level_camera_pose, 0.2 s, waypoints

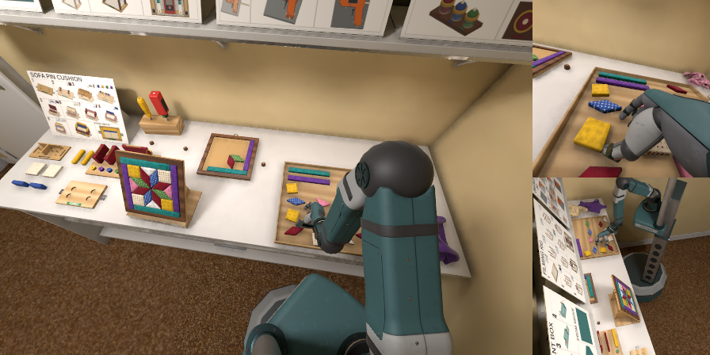R 147 800 324, -41 88 22, 48 0 88, 35, tips 15 12 124, 15 81 126, 7 43 74. Base. Head 46 58. Camera 821, 0 85 53, 100 0 0
R537700331459588522548500588035t500500500i500500500m500500500 B500500500 E500500

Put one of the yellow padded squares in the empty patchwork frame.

R536696331459588522548500588035
